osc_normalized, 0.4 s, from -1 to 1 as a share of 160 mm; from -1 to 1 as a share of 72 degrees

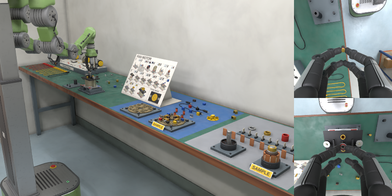R 494 81 164, -2 -1 -100, 0 100 -1, 8, tips 19 -12 147, 18 12 146, -18 12 146, -18 -12 147. L 372 461 175, 0 -1 -100, -99 14 0, 4, tips 19 10 146, 18 -10 146, -18 -4 145, -18 6 145. Base. Camera -548 -1906 641, 58 75 -30, 79 -62 -2

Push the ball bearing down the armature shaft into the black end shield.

[0.003, 0.001, -0.020, 0.006, -0.013, 0.000, 0.86, 0.000, 0.000, 0.000, 0.000, 0.000, 0.000, 0.000, 0.000, 0.000, 0.000, 0.000, 0.000, 0.000, 0.000, 0.000, 0.000, 0.000, 0.000, 1.00, 0.000, 0.000, 0.000, 0.000, 0.000, 0.000, 0.000, 0.000, 0.000, 0.000, 0.000, 0.000, 0.000, 0.000, 0.000]
